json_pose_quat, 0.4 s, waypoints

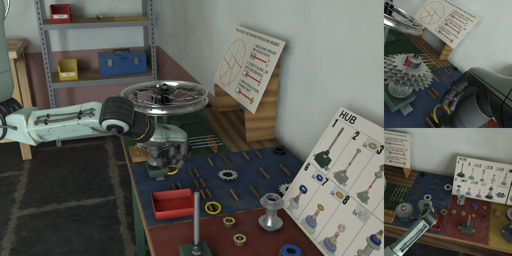R 497 -31 84, 14 17 -98, 87 45 20, 17, tips 19 39 149, 31 73 151, 8 77 150, -13 51 68. Base. Camera 402 -979 586, 15 91 -38, 99 -16 -1
{"arm": {"position": [0.497, -0.031, 0.084], "rotation": [0.017, 0.515, 0.850, 0.108], "gripper": 0.017, "thumb": [0.019, 0.039, 0.149], "index": [0.031, 0.073, 0.151], "middle": [0.008, 0.077, 0.150], "ring": [-0.013, 0.051, 0.068]}, "base": [0.000, 0.000, 0.000]}

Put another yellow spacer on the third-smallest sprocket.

{"arm": {"position": [0.482, 0.032, 0.170], "rotation": [-0.004, 0.514, 0.856, 0.056], "gripper": 0.002, "thumb": [0.020, 0.049, 0.147], "index": [0.030, 0.067, 0.149], "middle": [0.008, 0.073, 0.149]}}
